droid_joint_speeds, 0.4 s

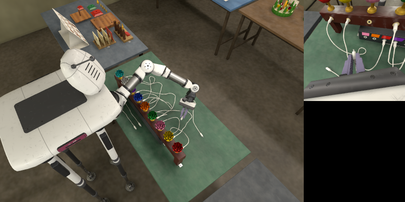R joints -22 105 118 82 25 81 115, 668 -212 945, -63 -31 -71, -45 89 0, 10. Torso joints 681. Base. Camera 63 -723 2248, 32 47 -82, 81 -58 -2

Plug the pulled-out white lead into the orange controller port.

[0.05, -0.01, 0.07, 0.21, 0.25, 0.19, 0.40, 1.00, 0.000, 0.000, 0.000, 0.000]
